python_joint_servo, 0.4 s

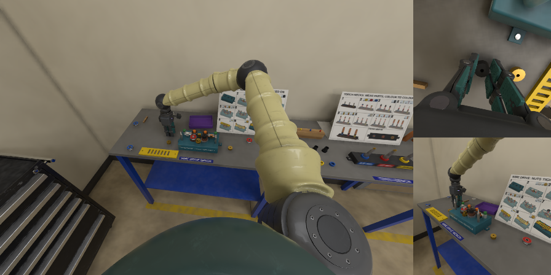R joints 101 39 56 85 -78 -65 -6, 842 -264 31, -1 0 -100, -73 68 1, 25. Torso joints 701. Base. Head -35 45. Camera 116 -47 702, 58 -41 -71, -57 -82 0
arm.servo_j([1.767, 0.677, 0.982, 1.486, -1.353, -1.132, -0.107])
arm.gripper.move(0.025)
torso.move(0.701)
base.move(0.000, 0.000, 0.000)
head.move(-0.611, 0.786)

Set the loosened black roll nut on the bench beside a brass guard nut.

arm.servo_j([1.764, 0.678, 0.980, 1.487, -1.355, -1.127, -0.105])
arm.gripper.move(0.038)
